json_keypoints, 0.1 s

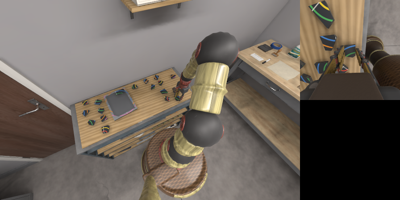R 396 -302 42, 0 -1 -100, -100 -2 0, 39. Base. Camera 37 158 870, 46 -23 -86, -44 -90 0
{"arm": {"points": [395.4, -300.7, 162.0, 425.3, -300.9, 42.1, 366.3, -302.2, 41.9]}, "base": [0.0, 0.0, 0.000]}

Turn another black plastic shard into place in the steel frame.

{"arm": {"points": [396.3, -300.5, 172.1, 423.3, -300.8, 52.2, 370.0, -302.0, 52.0]}, "base": [0.0, -0.1, 0.000]}
